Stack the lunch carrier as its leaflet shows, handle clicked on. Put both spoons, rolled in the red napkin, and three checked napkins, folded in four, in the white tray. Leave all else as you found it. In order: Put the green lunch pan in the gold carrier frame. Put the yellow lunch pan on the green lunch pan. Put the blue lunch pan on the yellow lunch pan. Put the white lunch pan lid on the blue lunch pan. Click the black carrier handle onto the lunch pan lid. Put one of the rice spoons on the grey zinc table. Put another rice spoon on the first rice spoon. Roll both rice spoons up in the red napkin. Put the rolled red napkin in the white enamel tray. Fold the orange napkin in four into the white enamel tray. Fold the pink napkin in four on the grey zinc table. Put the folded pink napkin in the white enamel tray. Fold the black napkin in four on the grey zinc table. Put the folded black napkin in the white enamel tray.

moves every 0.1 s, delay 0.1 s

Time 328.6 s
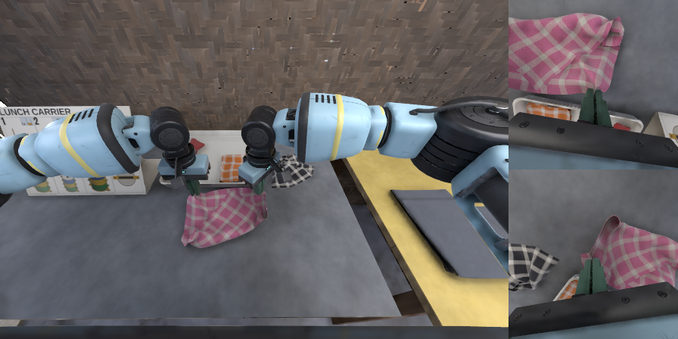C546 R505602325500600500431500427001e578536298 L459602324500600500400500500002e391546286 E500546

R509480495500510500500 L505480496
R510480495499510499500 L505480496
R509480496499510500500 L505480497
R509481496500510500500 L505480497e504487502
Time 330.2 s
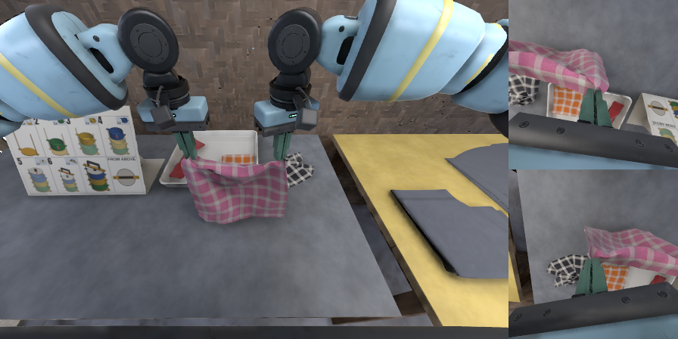C546 R515566324500600500407500464001e586517291 L464566324500600500400500500002e399528288 E500546

R503479504500505500500 L502478503e505480497
R503477503500505500500 L502477503e506480497
R503477503500505500500 L502477503e507480497
R503479503500505500500 L502480503e506481496
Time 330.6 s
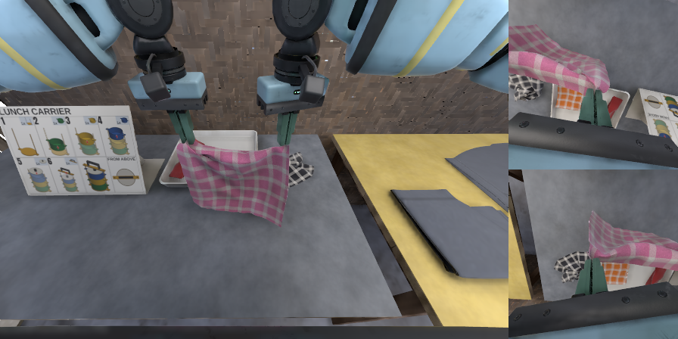C546 R517557325500600500405500470001e585513290 L465557325500600500400500500002e401521288 E500546

R501487502 L501487502e504487497
hold
L500500500
hold
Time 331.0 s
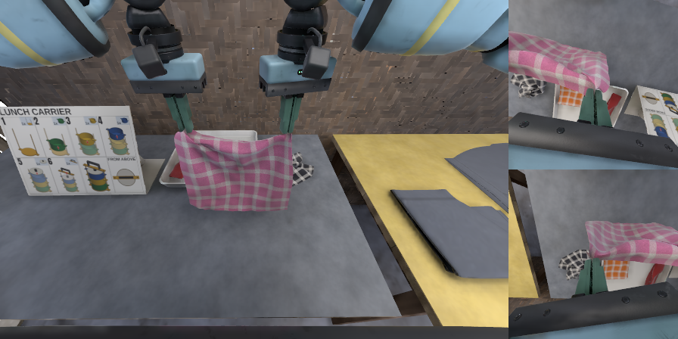C546 R517551326500600500403500474001e584510289 L466551326500600500400500500002e402516287 E500546

hold
hold
hold
hold
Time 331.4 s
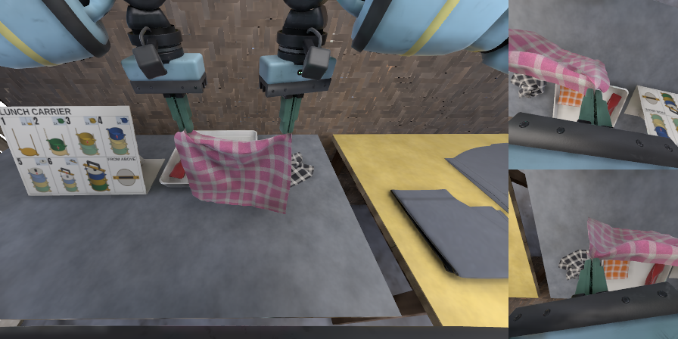C546 R517551326500600500403500474001e584510289 L466551326500600500400500500002e402516287 E500546

hold
hold
hold
hold
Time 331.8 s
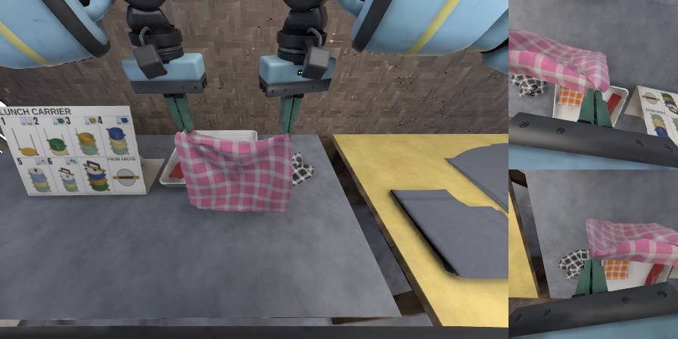C546 R517551326500600500403500474001e584510289 L466551326500600500400500500002e402516287 E500546

hold
hold
hold
hold
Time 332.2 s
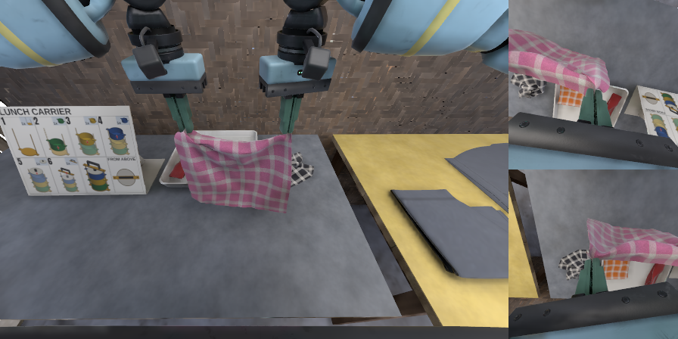C546 R517551326500600500403500474001e584510289 L466551326500600500400500500002e402516287 E500546

hold
hold
hold
hold
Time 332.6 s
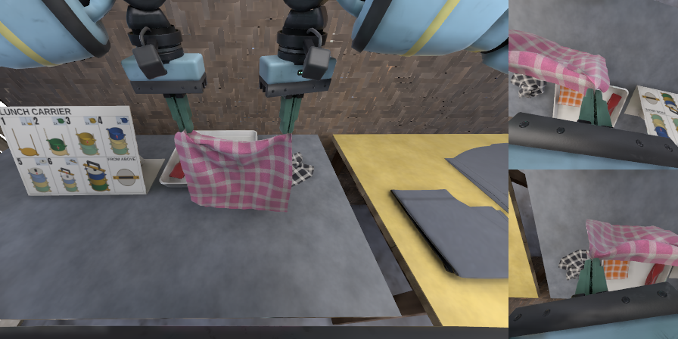C546 R517551326500600500403500474001e584510289 L466551326500600500400500500002e402516287 E500546

hold
hold
hold
hold
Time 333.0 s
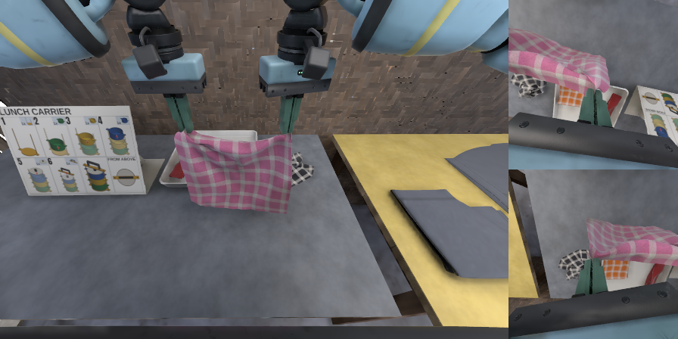C546 R517551326500600500403500474001e584510289 L466551326500600500400500500002e402516287 E500546

hold
hold
hold
R502500489497499500500 L501500489497501500500
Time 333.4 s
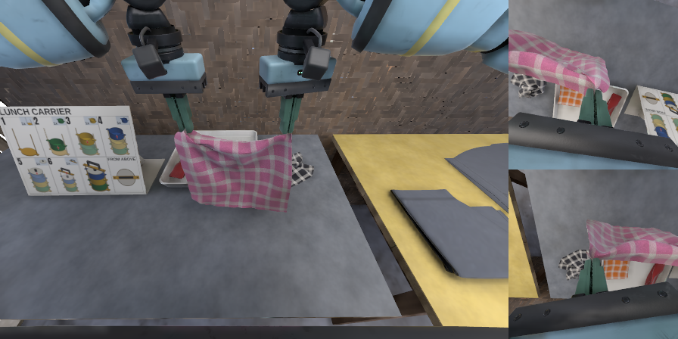C546 R517551326500600500403500474001e584510289 L466551326500600500400500500002e402516287 E500546

R504501478494498500500 L502500478494501500500
R505501473493497500500 L503501473493500500500e496493495
R504501473493497501500 L503501473492500500500e496489493
R504501473493497501500 L503500474492500500500e495493494
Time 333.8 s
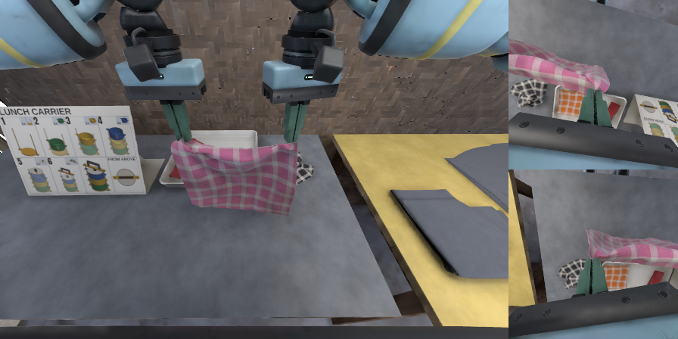C546 R519552316499600491405496470001e588511288 L467552316500600490400500500002e401514285 E500546

R504501473492497500500 L503500474492500500500
R504500474492496500500 L503501473493500500500
R504500474492496501500 L502501473493500500500
R504500473492497501500 L502500474492500500500
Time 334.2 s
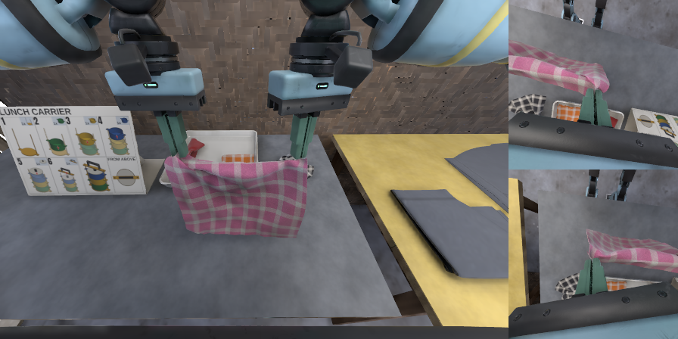C546 R521552304499598480406492466001e592513288 L468552304500598480400500500002e399514284 E500546

R504501473492497501500 L503500474492500500500
R504501474492497500500e507502498 L503501474492500500500
R505500474492497500500e507500497 L503500474492500500500
R504500474493497501500 L503500474492500500500
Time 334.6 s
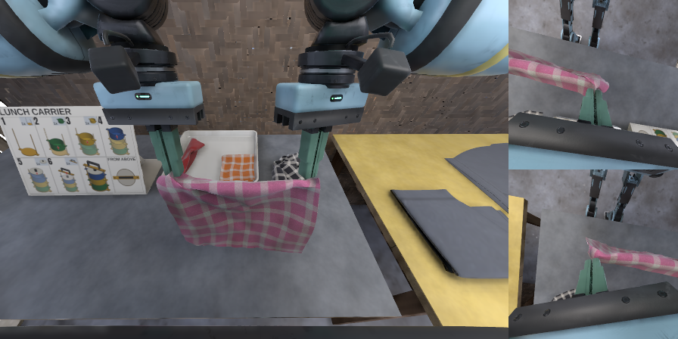C546 R522552293500595469408487463001e595514287 L469552293500595469400500500002e398514284 E500546

R504501474493497501500 L503500474493500500500
R503501478494498500500 L502501478494500500500
R501500483496499500500 L500501483e497498497
R499500485497500500500 L500501485497500500500e495497496
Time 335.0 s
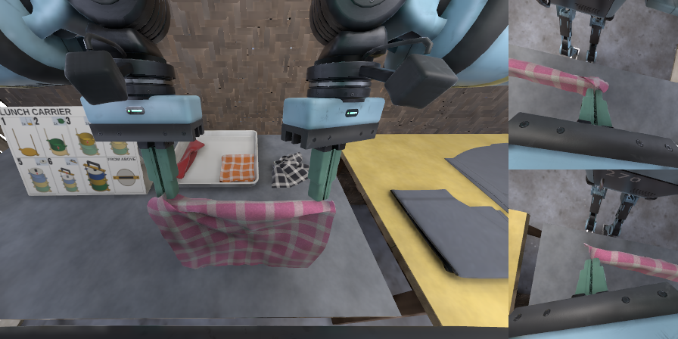C546 R523552283500592461409484461001e597515286 L470553284500592461400500500002e397514283 E500546

R499501485498500500500 L500500485
R500501485498500500500 L500500485498500500500
R501501485497500500500 L500501485497500500500
R500501485497500500500 L500501485497499500500
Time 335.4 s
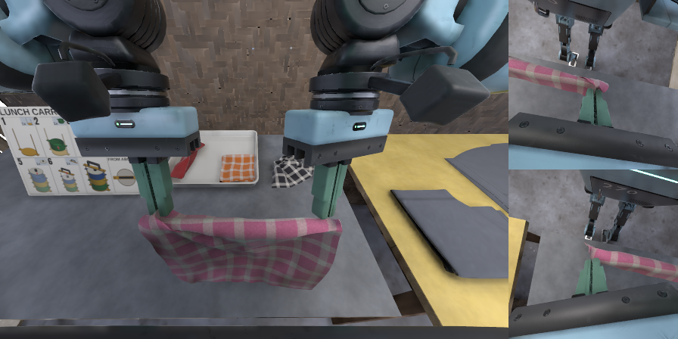C546 R523553277500591458409483462001e598515286 L470553277499591458400500500002e396514282 E500546

R500501485497500500500 L500501485497500500500
R500501485497500500500 L500500485
R500500485 L500501485498500500500
R500500485498500500500e503498498 L500501485497500500500
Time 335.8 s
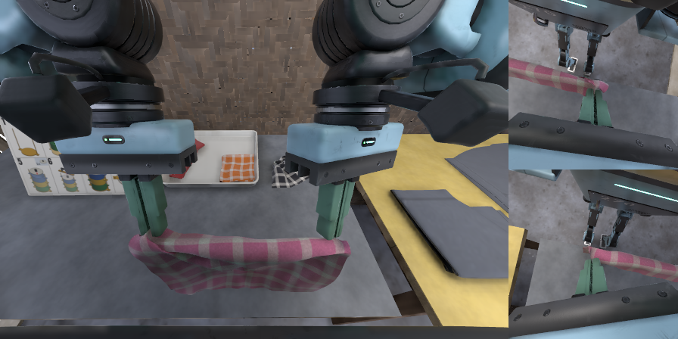C546 R523553270500589455409481462001e599516285 L470553270500589455400500500002e395514281 E500546

R500501486497500500500e502497498 L500501486497500500500e498505501
R500501491 L500500492e498504501
Le499503501
L500500500
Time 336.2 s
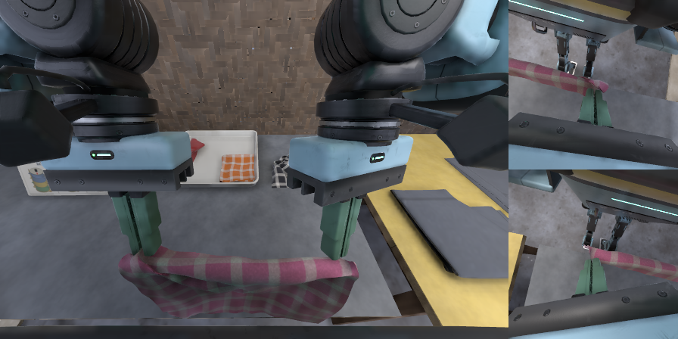C546 R523553266500588453409480463001e600515285 L470553267500588453400500500002e394516282 E500546

hold
hold
hold
hold
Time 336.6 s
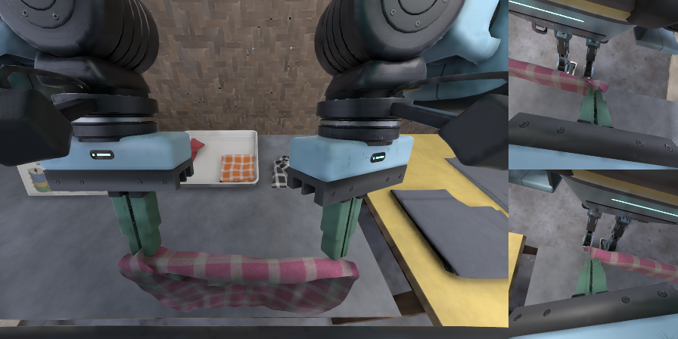C546 R523553266500588453409480463001e600515285 L470553267500588453400500500002e394516282 E500546

hold
hold
hold
hold
